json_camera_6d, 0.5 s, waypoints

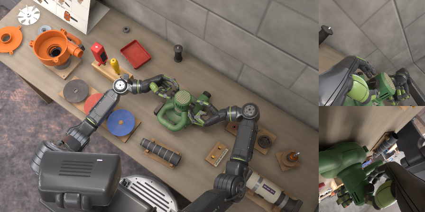R 143 5 1296, -79 -56 25, -51 83 24, 31, tips 15 24 124, 24 70 125, 6 70 125, -10 40 66, -21 39 60. L 56 -57 1323, 79 56 -26, -61 75 -26, 32, tips 15 -23 124, 24 -70 125, 6 -70 125, -10 -40 66, -21 -39 59. Base. Camera 1363, -5 -35 -93
{"right": {"position": [0.143, 0.005, 1.296], "rotation": [0.345, -0.061, 0.937, -0.507, 0.828, 0.241], "gripper": 0.031, "thumb": [0.015, 0.024, 0.124], "index": [0.024, 0.070, 0.125], "middle": [0.006, 0.070, 0.125], "ring": [-0.010, 0.040, 0.066], "little": [-0.021, 0.039, 0.060]}, "left": {"position": [0.056, -0.057, 1.323], "rotation": [-0.051, -0.360, -0.931, -0.612, 0.748, -0.256], "gripper": 0.032, "thumb": [0.015, -0.023, 0.124], "index": [0.024, -0.070, 0.125], "middle": [0.006, -0.070, 0.125], "ring": [-0.010, -0.040, 0.066], "little": [-0.021, -0.039, 0.059]}, "base": [0.000, 0.000, 0.000]}

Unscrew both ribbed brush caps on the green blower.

{"right": {"position": [0.143, 0.005, 1.297], "rotation": [0.354, -0.086, 0.931, -0.491, 0.830, 0.263], "gripper": 0.024, "thumb": [0.015, 0.028, 0.124], "index": [0.024, 0.066, 0.125], "middle": [0.006, 0.065, 0.125], "ring": [-0.010, 0.040, 0.066], "little": [-0.022, 0.039, 0.059]}, "left": {"position": [0.056, -0.056, 1.323], "rotation": [-0.048, -0.361, -0.931, -0.614, 0.746, -0.257], "gripper": 0.024, "thumb": [0.015, -0.027, 0.124], "index": [0.024, -0.065, 0.125], "middle": [0.006, -0.065, 0.125], "ring": [-0.010, -0.040, 0.065], "little": [-0.021, -0.040, 0.059]}, "base": [0.000, 0.000, 0.000]}
